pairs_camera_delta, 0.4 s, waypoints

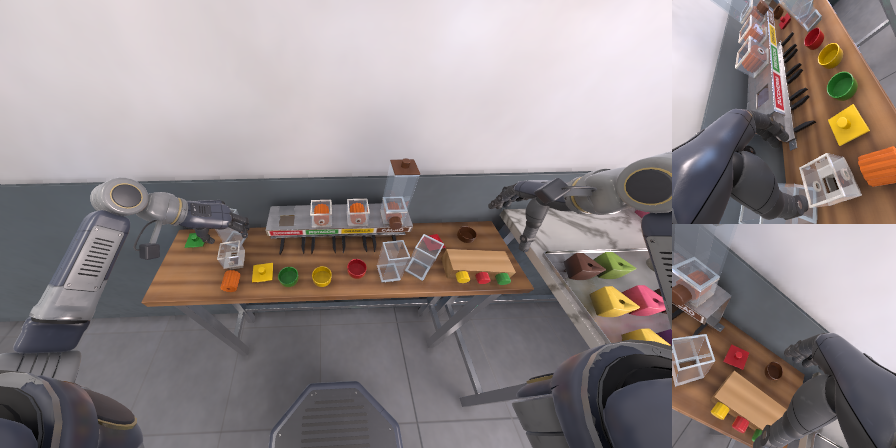R 370 -1 497, 0 66 76, -4 -75 65, 96, tips 15 -12 123, 21 106 124, 4 106 125, -13 107 122, -28 104 102. L -289 32 618, -5 46 89, -95 25 -19, 69, tips 14 -5 124, 24 -89 125, 6 -88 125, -10 -40 66, -22 -39 60. Base. Camera 1420, 0 -65 -76

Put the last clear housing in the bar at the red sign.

R: position x=+1 y=+0 z=+0 rotation rx=+0.1 ry=+0.0 rz=+0.0 | L: position x=-16 y=+23 z=+20 rotation rx=+0.6 ry=+4.4 rz=+7.0 grip=+1 thumb thumb_x=+0 thumb_y=+0 thumb_z=+0 index index_x=+0 index_y=+0 index_z=+0 middle middle_x=+0 middle_y=-1 middle_z=+0 ring ring_x=+0 ring_y=+0 ring_z=+0 little little_x=+0 little_y=+0 little_z=+0 | base forward=+0 left=+0 turn_left=+0.0
